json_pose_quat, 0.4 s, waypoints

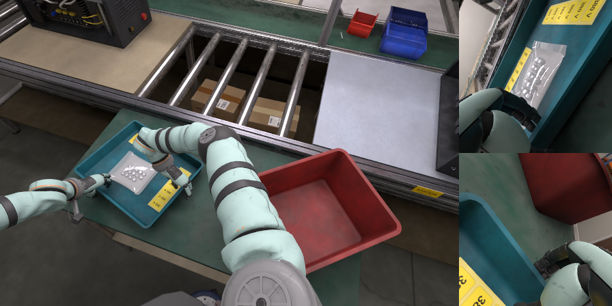R 465 -200 28, -7 13 -99, -87 -49 0, 33, tips 13 16 104, 18 62 106, 4 63 105. L 578 37 28, 22 12 -97, -49 87 0, 33, tips 13 -16 105, 18 -61 105, 4 -63 105. Camera 93 -184 774, 49 -25 -84, -43 -90 2
{"right": {"position": [0.465, -0.200, 0.028], "rotation": [0.038, -0.860, 0.504, 0.066], "gripper": 0.033, "thumb": [0.013, 0.016, 0.104], "index": [0.018, 0.062, 0.106], "middle": [0.004, 0.063, 0.105]}, "left": {"position": [0.578, 0.037, 0.028], "rotation": [0.121, -0.251, 0.960, 0.031], "gripper": 0.033, "thumb": [0.013, -0.016, 0.105], "index": [0.018, -0.061, 0.105], "middle": [0.004, -0.063, 0.105]}}

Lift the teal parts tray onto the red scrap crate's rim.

{"right": {"rotation": [0.036, -0.860, 0.505, 0.065], "gripper": 0.036, "thumb": [0.013, 0.015, 0.104], "index": [0.018, 0.064, 0.105]}, "left": {"position": [0.577, 0.037, 0.028], "rotation": [0.121, -0.252, 0.960, 0.031], "gripper": 0.036, "thumb": [0.013, -0.015, 0.105], "index": [0.018, -0.063, 0.106]}}
